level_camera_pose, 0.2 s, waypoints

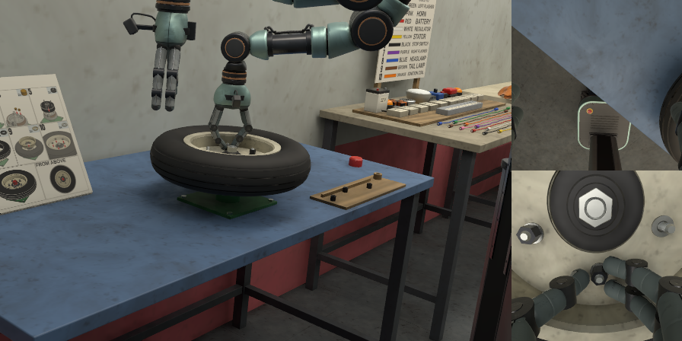R -31 391 1633, 0 100 0, -98 0 -21, 12, tips 0 -15 146, 12 14 147, -12 14 147. L -139 213 1212, 0 100 0, -1 0 100, 126, tips 0 75 145, 12 -74 147, -12 -74 147. Base. Camera 528, 2 27 96, 100 -9 0
R492598658500600500402500479012t500500500i500500500m500500500 L465553553500600500499500600126t500500500i500500500m500500500 B500500500

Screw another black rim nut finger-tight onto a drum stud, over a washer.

R492598658500600500402500479002t500507498i500495499m500495499
